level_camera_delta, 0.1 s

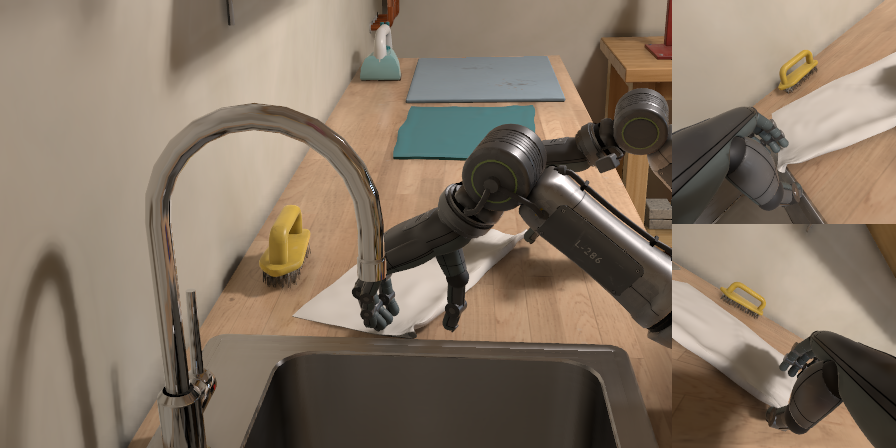R 241 489 1286, -31 94 15, -84 -34 41, 61, tips 17 16 148, 25 95 149, 5 95 149, -15 95 145, -33 97 130. L 81 492 993, 5 99 13, 90 1 -44, 60, tips 18 -17 148, 25 -94 149, 5 -95 149, -15 -95 145, -33 -98 130. Camera 527, -2 35 94, 100 4 0

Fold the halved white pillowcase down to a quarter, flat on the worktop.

R499479499500500500501t500500500i500500500m500500500r500500500l499499499 L501479504t500500500i500500500m500500500r500500500l500500500
